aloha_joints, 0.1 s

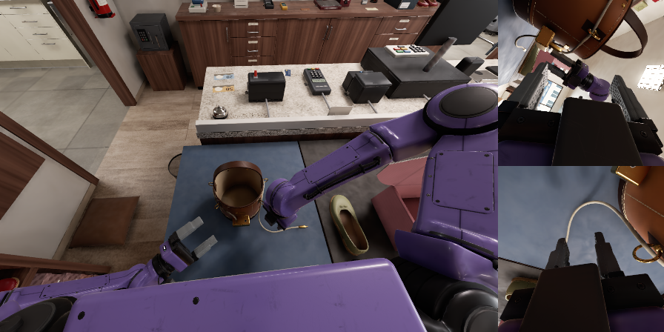R joints 115 33 46 140 -82 -67 -3, 292 -119 927, 3 -3 -100, 84 55 1, 40. L joints 48 83 58 136 70 -53 -79, 266 114 967, 55 -84 2, 34 25 91, 94. Torso joints 825. Base. Head -6 56. Camera 121 -7 1529, 56 -6 -83, -10 -99 0
[0.835, 1.450, 1.010, 2.370, 1.219, -0.916, -1.375, 1.00, 2.015, 0.567, 0.797, 2.437, -1.429, -1.162, -0.048, 0.43, 0.825, 0.000, 0.000, 0.000, -0.104, 0.976]

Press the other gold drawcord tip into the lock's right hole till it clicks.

[0.834, 1.448, 1.010, 2.368, 1.220, -0.919, -1.375, 1.00, 2.072, 0.772, 0.623, 2.458, -1.496, -1.164, 0.132, 0.43, 0.826, 0.000, 0.000, 0.000, -0.104, 0.974]
